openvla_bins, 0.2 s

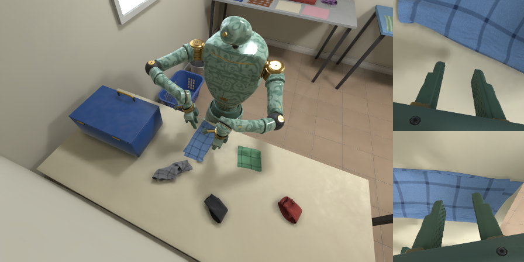R -6 -41 1096, 30 65 70, 17 -76 63, 35. L 104 77 1020, -14 50 86, 29 -81 52, 35. Base. Camera 960, 1 -56 -83

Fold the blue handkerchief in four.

126 144 128 133 148 146 80 124 125 140 126 136 142 81 128 128 128
